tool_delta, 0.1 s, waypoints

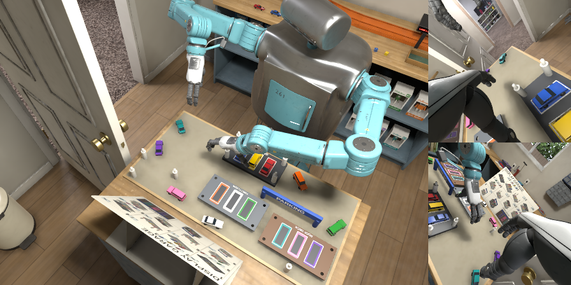R -43 800 803, 0 100 0, -21 0 -98, 80, tips 15 0 124, 21 94 125, 4 94 125. L 74 951 633, 0 100 -1, 85 -1 -52, 96, tips 15 26 115, 21 -120 114, 4 -122 115. Base. Camera 1910, 2 81 59, 100 -2 0

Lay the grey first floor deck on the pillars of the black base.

R500500500499500501501t500500500i500499500m500500500 L463535500500501435500t500497501i500504503m500504504 B500499500
